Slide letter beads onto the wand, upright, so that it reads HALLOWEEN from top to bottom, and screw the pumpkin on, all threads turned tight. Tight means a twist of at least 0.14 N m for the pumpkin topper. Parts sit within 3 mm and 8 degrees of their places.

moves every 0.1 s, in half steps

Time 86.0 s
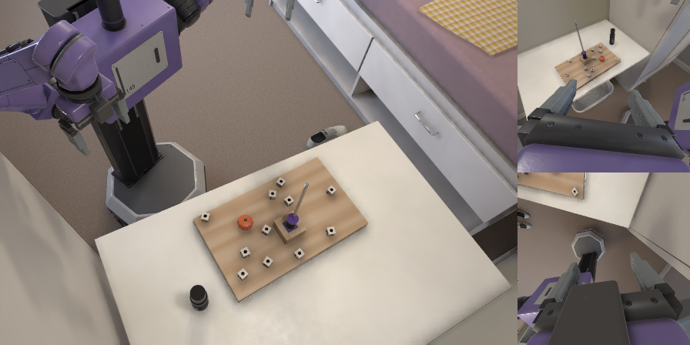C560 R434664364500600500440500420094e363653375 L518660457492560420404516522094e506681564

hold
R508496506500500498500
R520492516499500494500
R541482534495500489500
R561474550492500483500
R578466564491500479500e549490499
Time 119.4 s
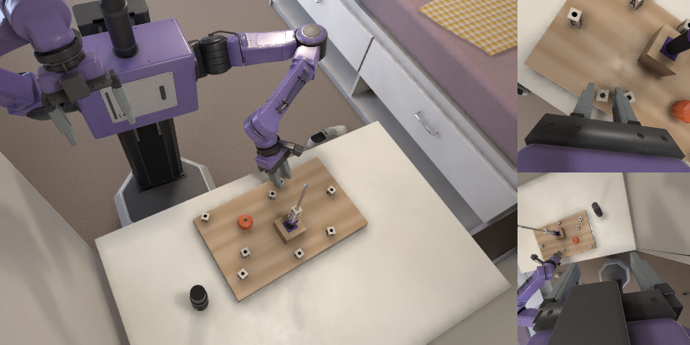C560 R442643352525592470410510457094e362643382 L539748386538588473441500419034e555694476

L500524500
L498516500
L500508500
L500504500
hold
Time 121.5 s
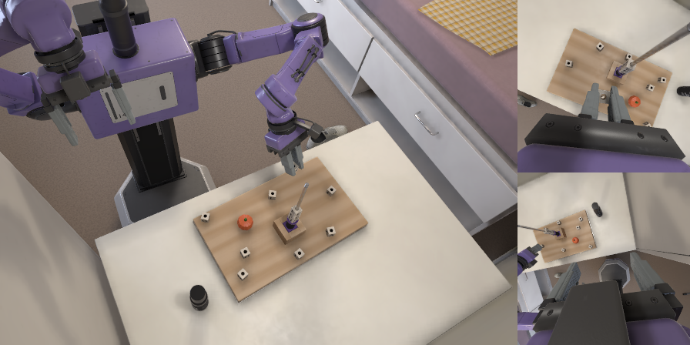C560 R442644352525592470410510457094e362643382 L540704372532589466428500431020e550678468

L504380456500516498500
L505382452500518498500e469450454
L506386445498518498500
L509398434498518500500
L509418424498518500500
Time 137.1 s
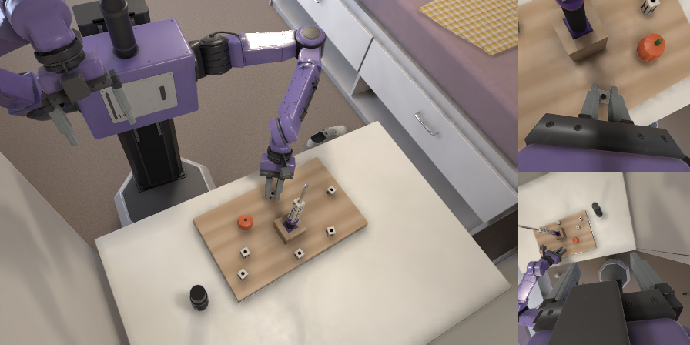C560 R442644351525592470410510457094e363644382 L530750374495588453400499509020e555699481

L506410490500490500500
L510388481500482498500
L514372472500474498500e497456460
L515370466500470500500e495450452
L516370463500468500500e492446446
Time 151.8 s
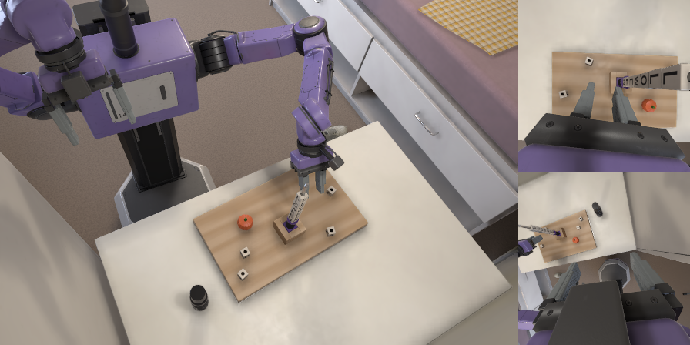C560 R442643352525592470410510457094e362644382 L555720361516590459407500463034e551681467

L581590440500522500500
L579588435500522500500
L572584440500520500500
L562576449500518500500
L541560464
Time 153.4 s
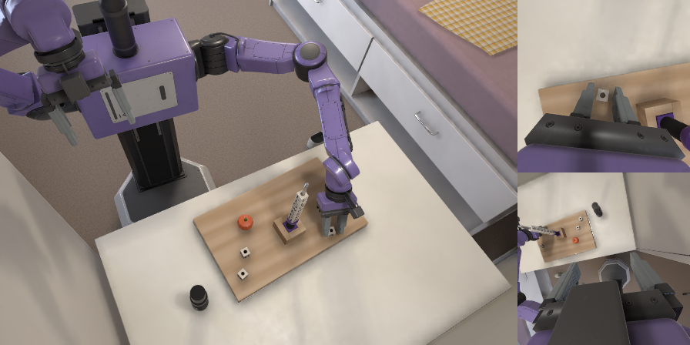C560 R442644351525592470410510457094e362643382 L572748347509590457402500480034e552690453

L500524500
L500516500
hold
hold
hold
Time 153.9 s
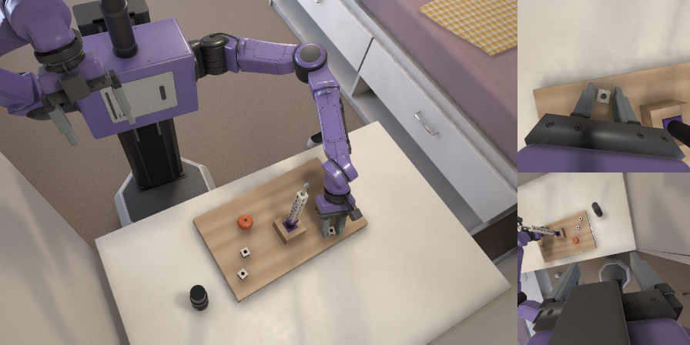C560 R442644352525592470410510457094e362643382 L572751347509590457402500480034e552691453

L500500500500502500466
hold
hold
hold
L498486500
L498460500
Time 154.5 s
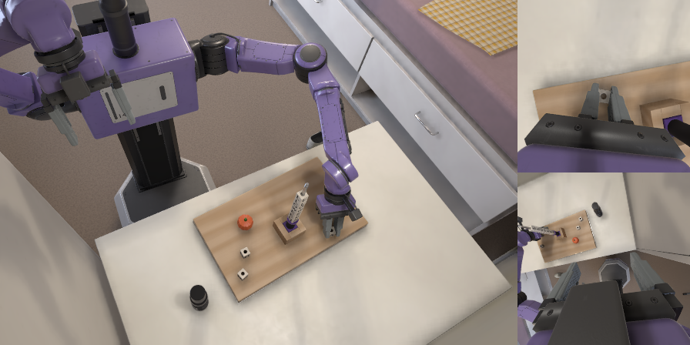C560 R442644351525592470410510457094e362643382 L572751347508590457402500480020e552691453

L494426499500496500500
L486394501500492500500
L476374501500488500500
L469366501500484500500
L467364501500482500500
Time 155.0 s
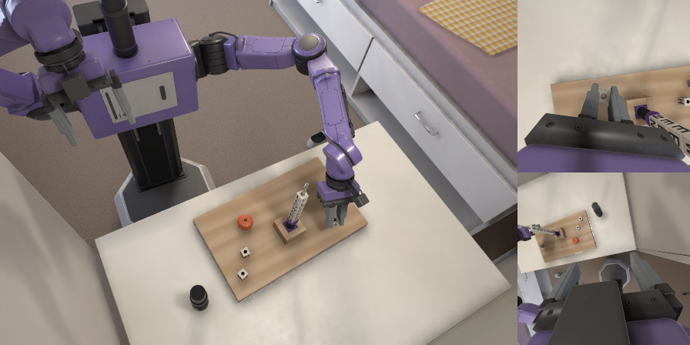C560 R442644352525592470410510457094e362643382 L569729347511590457403500474020e550683454

L467366501500482500500
L467366501500484500500
L466368502502484500500
L466366502502482500500
L461366501500482500500
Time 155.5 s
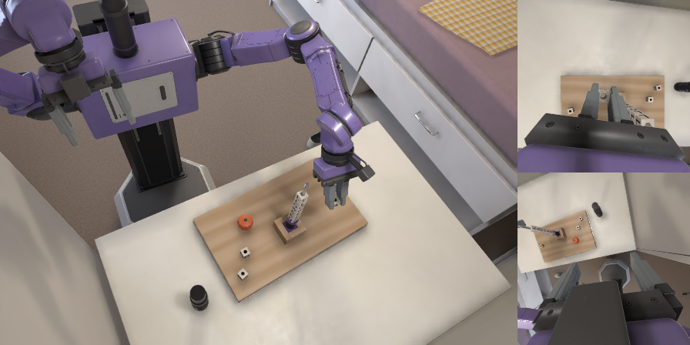C560 R442644352525592470410510457094e362643382 L562699348517590460408500462020e544670451

L453372501500482500500
L441382501500482500500
L429408504500482500500
L423446503500484500500
L433486503500488500500
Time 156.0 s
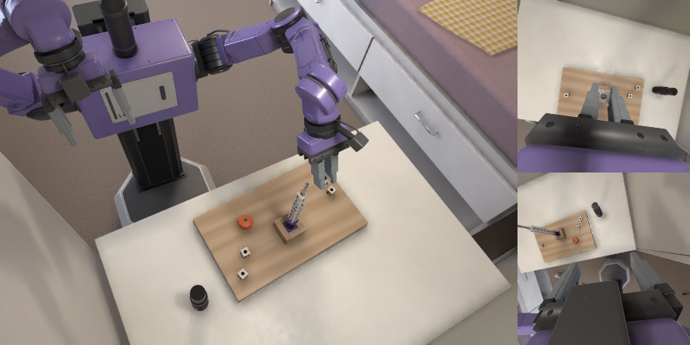C560 R442644351525592470410510457094e362643382 L549676348522590462414500449020e533658446

L457514502
L482522500
L496520501
L500512500500500500500
hold
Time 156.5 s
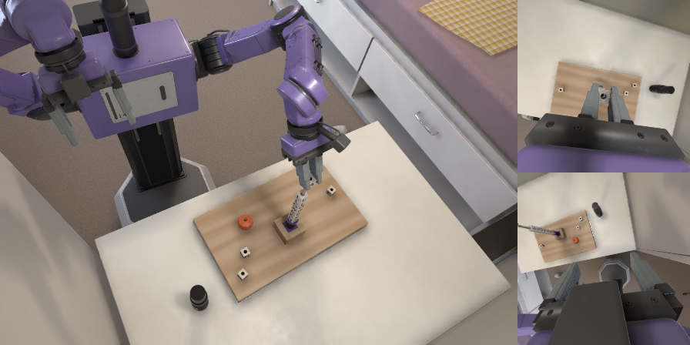C560 R442644351525592470410510457094e362643382 L543679348523590463415500447020e534658447

L500500500
hold
hold
hold
L500504502
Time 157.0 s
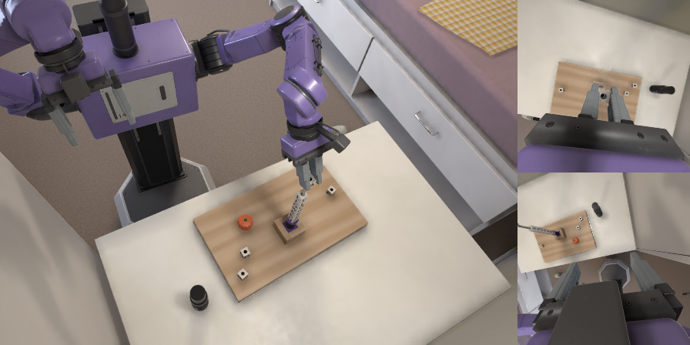C560 R442644351525592470410510457094e362643382 L543679348523590463415500447020e534658447

L498510502
L498520502
L498532500
L500550500
L500562500
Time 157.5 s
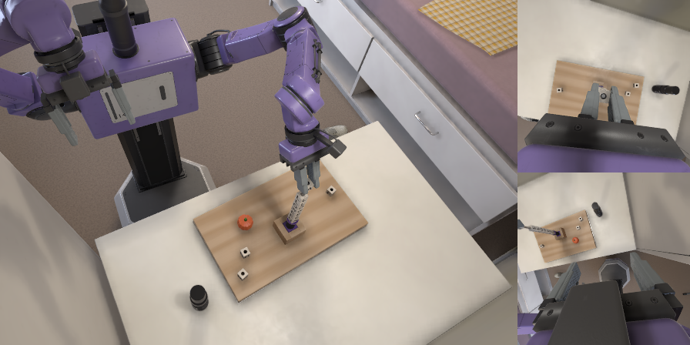C560 R442643352525592470410510457094e362643382 L543685348523590463415500447020e536660449

L500558500
L500542500
L498522500
L498510500500500500514
L498504500
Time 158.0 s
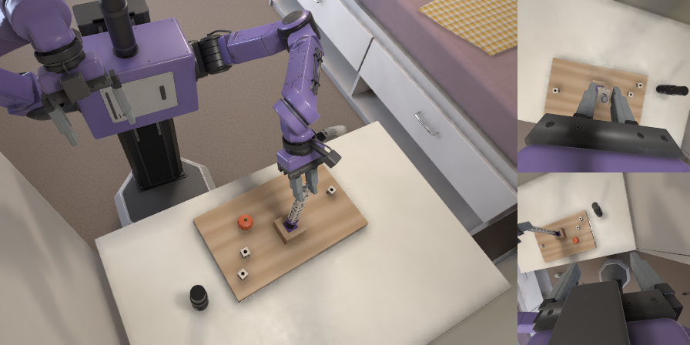C560 R442643352525592470410510457094e362643382 L543693348523590463415500447034e539663450

hold
hold
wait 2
L486498522
L473498541
L460508548
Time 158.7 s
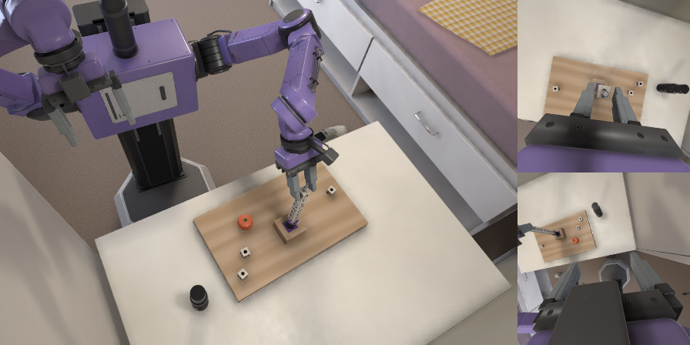C560 R442644351525592470410510457094e362643382 L541693351523590463415500447034e540663453

L452528540
L445560513
L442588487502502502500
L440606462
L439610450
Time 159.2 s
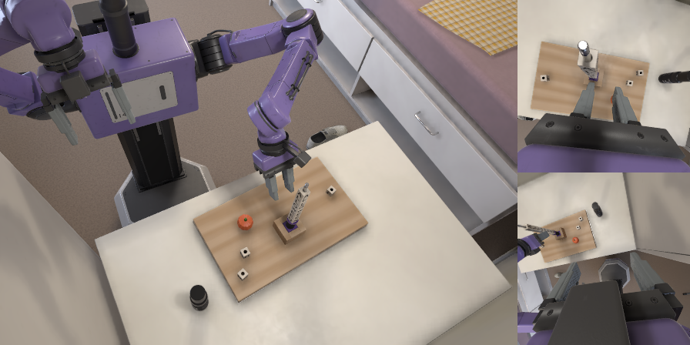C560 R442643352525592470410510457094e362643382 L530706353523590463415500447034e542666453

L441608442500504500500
L444604435
L446600426500504500500
L451596421
L458590424500502502500
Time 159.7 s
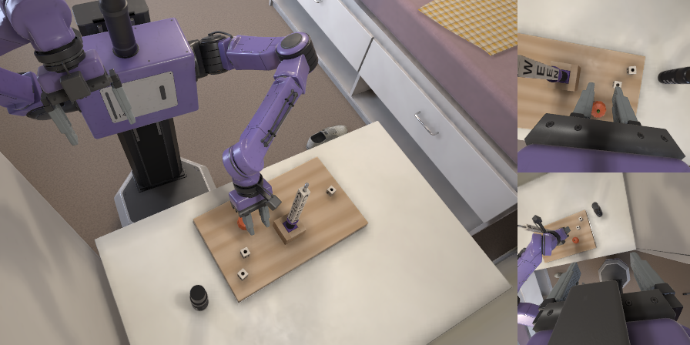C560 R442643352525592470410510457094e362643382 L517729339522590464414501449034e538672436

L466582434
L478562456498502500500
L489542478
L496522493
L500512498
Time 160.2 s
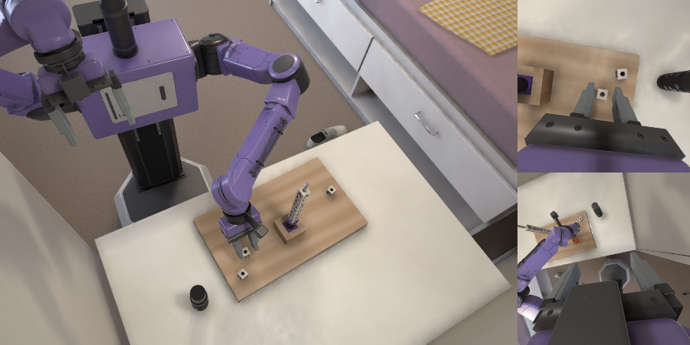C560 R442644351525592470410510457094e362643382 L513742330522590463414500450034e534678426

hold
hold
L500500500
hold
hold
L500514500500502500500
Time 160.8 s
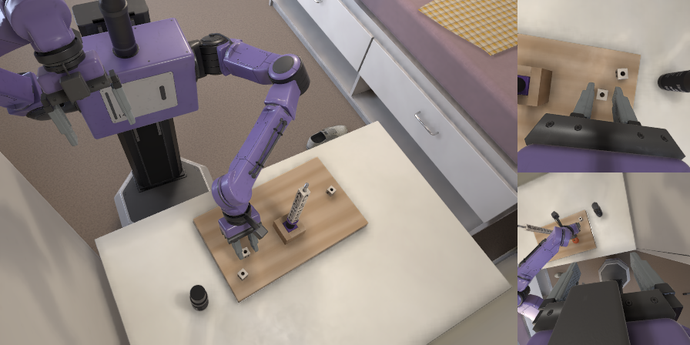C560 R442644352525592470410510457094e362643382 L513743330522590463414500450034e534678426

L500528500
L500538500
L500534500
L500526500
L500516500
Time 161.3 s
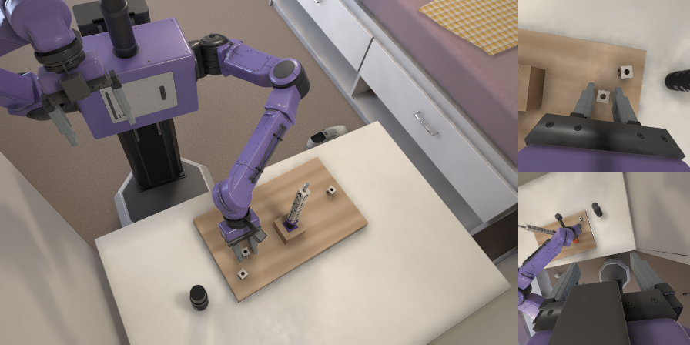C560 R442644351525592470410510457094e362643382 L513750330521590463413500450034e534681425

L500506500
hold
hold
L500500500500500500466
hold
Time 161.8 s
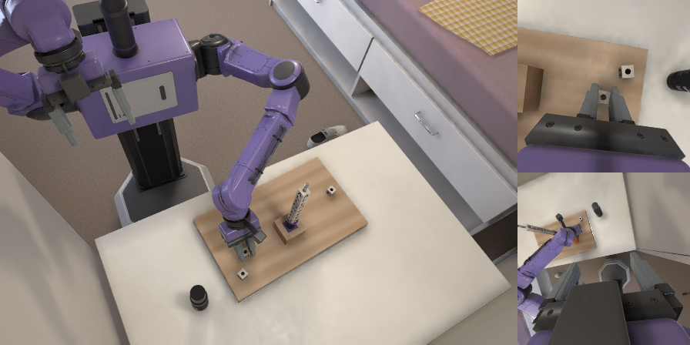C560 R442644351525592470410510457094e362643382 L513751330521590463413500450020e534681424

hold
hold
L500488502
L500466502
L505434503
L512406508
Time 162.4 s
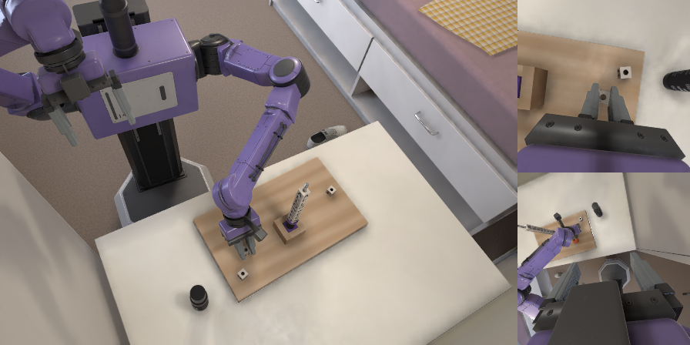C560 R442644351525592470410510457094e362643382 L513746330521590463413500451020e534679425

L522388514
L529380520500498500500
L534380521
L536380523
L536380521502498500500
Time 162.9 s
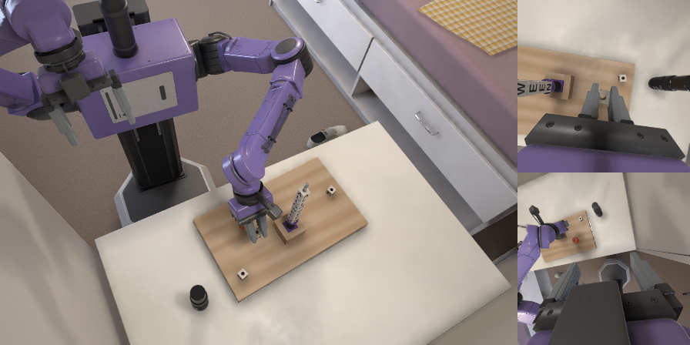C560 R442644352525592470410510457094e362644382 L519720334521590463413500450020e535670433

L536378521
L536378521500496500500
L536380523
L538382524
L541384526500498500500
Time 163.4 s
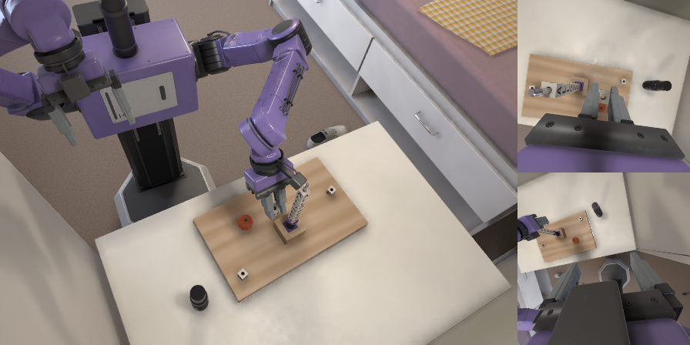C560 R442644351525592470410510457094e362644382 L527694338522590463414500448020e532661439

L550392530
L560406538502496500500
L567434540
L567470540
L552502529
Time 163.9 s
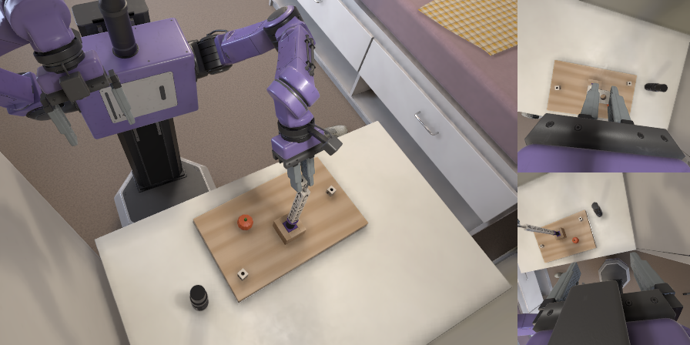C560 R442643352525592470410510457094e362643382 L539675346522591464415500447020e530657444

L531518518
L512520506
L500516500
hold
hold
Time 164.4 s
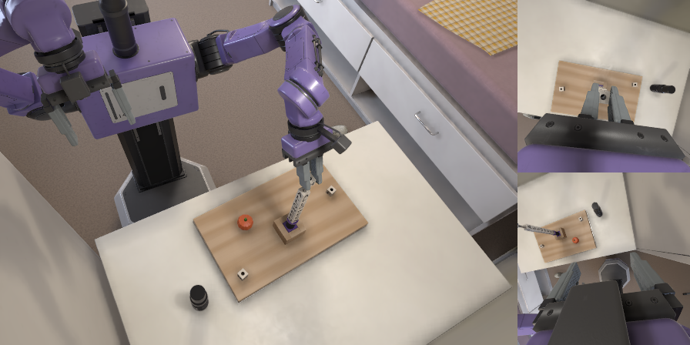C560 R442644351525592470410510457094e362643382 L543679348523591464415500447020e533658447

L500500502
hold
hold
hold
L500504500
L500508500
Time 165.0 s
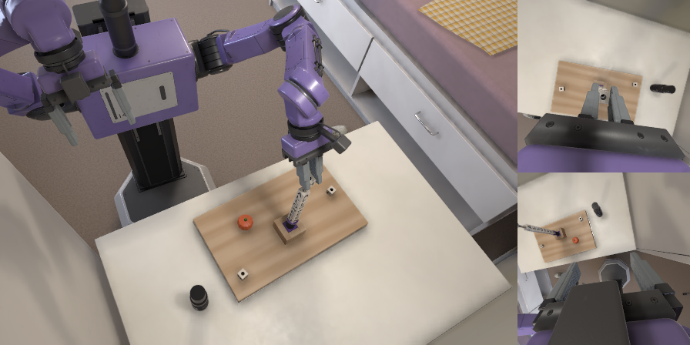C560 R442644351525592470410510457094e362643382 L543679348523591464415500447020e533658447

L500516500498500500500
L500520500
L500530500
L500536500
L500534500
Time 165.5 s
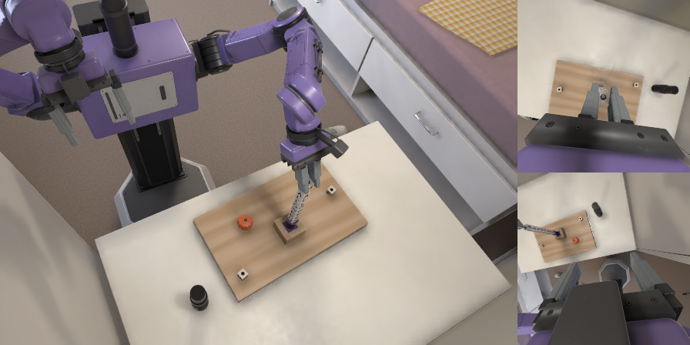C560 R442643352525592470410510457094e362643382 L543684348522590463415500447020e536660448

L500524500
L500514500
L500508500500500500514
hold
hold
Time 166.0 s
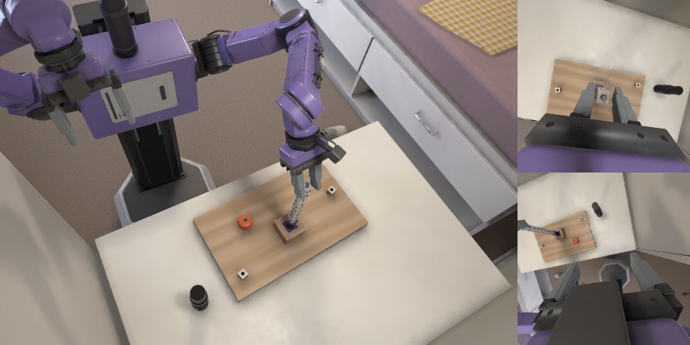C560 R442643352525592470410510457094e362643382 L543688348523590463415500447034e537662449

hold
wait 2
L486496522
L471498544500498500526
L454510558503490503500
L442532559504480507500
